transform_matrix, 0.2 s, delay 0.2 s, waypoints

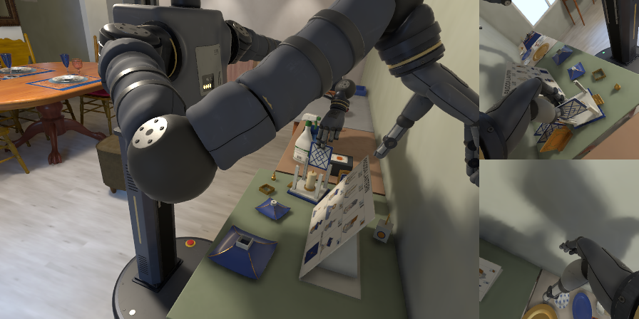R 592 -228 435, 0 0 -100, 100 0 0, 96, tips 15 -12 123, 21 106 124, 4 106 125, -13 107 122, -28 104 102. L 405 337 186, 0 -5 -100, 14 99 -5, 0, tips 15 -41 124, 25 -53 125, 7 -55 125, -10 -42 56, -22 -42 51. Base. Camera 482 -662 607, -33 82 -47, 91 40 6
right matrix: 0.000 1.000 0.000 0.592 1.000 0.000 0.000 -0.228 0.000 0.000 -1.000 0.435; gripper: 0.096; thumb: 0.015 -0.012 0.123; index: 0.021 0.106 0.124; middle: 0.004 0.106 0.125; ring: -0.013 0.107 0.122; little: -0.028 0.104 0.102
left matrix: -0.990 0.139 0.002 0.405 0.138 0.989 -0.048 0.337 -0.009 -0.047 -0.999 0.186; gripper: 0.000; thumb: 0.015 -0.041 0.124; index: 0.025 -0.053 0.125; middle: 0.007 -0.055 0.125; ring: -0.010 -0.042 0.056; little: -0.022 -0.042 0.051
base: 0.000 0.000 0.000

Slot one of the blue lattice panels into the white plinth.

left matrix: -0.991 0.136 0.003 0.405 0.136 0.990 -0.049 0.337 -0.010 -0.048 -0.999 0.131; thumb: 0.016 -0.057 0.118; index: 0.021 -0.045 0.122; middle: 0.005 -0.047 0.121; ring: -0.010 -0.041 0.057; little: -0.021 -0.042 0.051
